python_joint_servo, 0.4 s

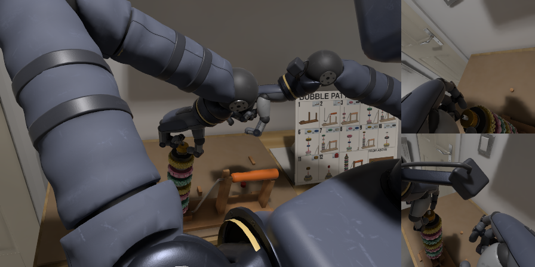R joints 79 49 -68 124 82 -62 54, 443 -41 286, -22 39 -89, 87 50 0, 18, tips 17 23 107, 17 70 108, 6 43 74, -10 41 65, -21 39 60. L joints 125 19 -116 123 86 -90 139, 441 94 250, 1 0 -100, -75 -66 0, 18, tips 17 -24 107, 17 -70 108, 6 -43 74, -10 -40 66, -21 -39 59. Torso joints 705. Base. Camera -45 266 670, 74 -33 -58, -33 -94 11
right.servo_j([1.382, 0.852, -1.186, 2.155, 1.423, -1.081, 0.941])
right.gripper.move(0.018)
right.move_thumb(0.017, 0.023, 0.107)
right.move_index(0.017, 0.070, 0.108)
right.move_middle(0.006, 0.043, 0.074)
right.move_ring(-0.010, 0.041, 0.065)
right.move_little(-0.021, 0.039, 0.060)
left.servo_j([2.176, 0.334, -2.028, 2.145, 1.501, -1.565, 2.423])
left.gripper.move(0.018)
left.move_thumb(0.017, -0.024, 0.107)
left.move_index(0.017, -0.070, 0.108)
left.move_middle(0.006, -0.043, 0.074)
left.move_ring(-0.010, -0.040, 0.066)
left.move_little(-0.021, -0.039, 0.059)
torso.move(0.705)
base.move(0.000, 0.000, 0.000)

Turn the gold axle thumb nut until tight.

right.servo_j([1.385, 0.850, -1.185, 2.156, 1.424, -1.083, 0.944])
left.servo_j([2.158, 0.236, -2.029, 1.999, 1.709, -1.681, 2.671])
left.move_thumb(0.017, -0.023, 0.106)
left.move_ring(-0.010, -0.040, 0.065)
torso.move(0.704)
